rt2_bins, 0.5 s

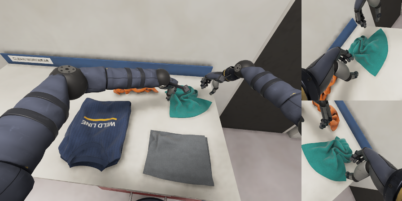R 710 -251 936, -2 2 -100, 81 58 0, 42, tips 15 19 124, 21 75 125, 4 76 125, -13 76 122, -28 79 109. L 648 -49 935, 4 -1 -100, -91 41 -4, 44, tips 15 -18 124, 21 -76 125, 4 -77 125, -12 -78 122, -28 -80 109. Base. Head 6 49. Camera 128 7 1474, 66 7 -75, 10 -100 0

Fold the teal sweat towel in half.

0 131 120 137 130 120 185 148 128 128 128 128 127 128 128 127 128 128 127 128 128 127 128 122 104 138 128 127 163 139 128 129 128 128 128 128 128 130 128 128 128 128 128 129 128 128 128 128 128 128
